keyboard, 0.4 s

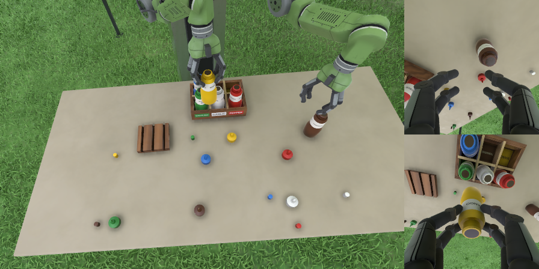R -11 571 515, 7 97 -25, 96 1 28, 30, tips 19 -23 146, 18 23 146, -18 23 146, -18 -23 146. L 355 655 462, -20 97 -15, 63 1 -78, 47, tips 19 31 146, 18 -32 147, -18 -32 146, -18 31 147. Base. Camera 1595, -5 88 47, 100 5 0

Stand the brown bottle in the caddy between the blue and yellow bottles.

R> d40 r5 w80 q3 x15 L> d39 f22 s13 q3
